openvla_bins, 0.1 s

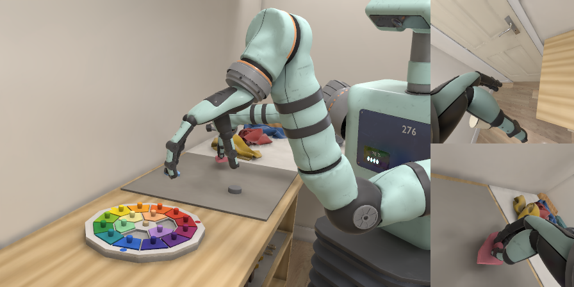R 23 44 1684, -8 97 24, -7 -25 97, 6, tips 13 30 104, 20 49 105, 5 48 105. L -16 30 607, -7 97 24, 87 -6 49, 81, tips 13 10 103, 18 -89 104, 3 -89 105. Base. Camera 504, 8 -97 -24

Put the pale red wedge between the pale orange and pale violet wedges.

122 124 117 129 113 124 0 128 128 128 128 128 128 128 128 128 128 128 128 128 128 128 255 128 128 128 128 128 128 128 128 128 128 128 128
